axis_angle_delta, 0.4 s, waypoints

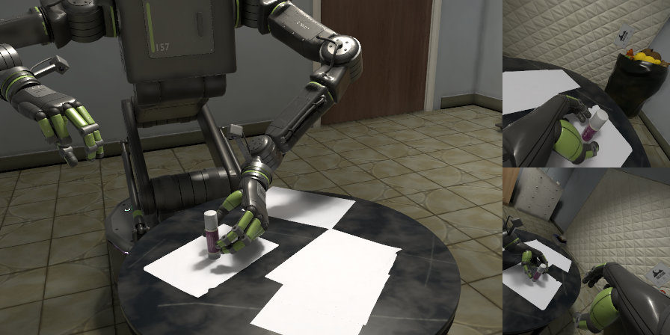R 495 -254 618, 26 25 -93, 76 54 36, 55, tips 15 12 124, 24 82 126, 6 82 125, -10 40 66, -22 39 59. L 543 -48 440, 18 -82 -54, -97 -23 2, 44, tips 15 -17 124, 25 -76 125, 7 -76 125, -10 -41 60, -22 -40 55. Camera 1306 -210 869, -89 28 -35, 31 95 -5

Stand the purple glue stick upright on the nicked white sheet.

right thumb: 0.0 0.0 0.0; index: 0.0 0.0 0.0; middle: 0.0 0.0 0.0; ring: 0.0 0.0 -0.1; little: 0.0 0.0 0.0
left position: -0.1 0.5 1.2; gripper: 4.7; thumb: 0.0 0.2 0.0; index: -0.1 -0.3 0.0; middle: 0.0 -0.4 0.0; ring: 0.0 0.0 0.5; little: 0.1 0.1 0.5
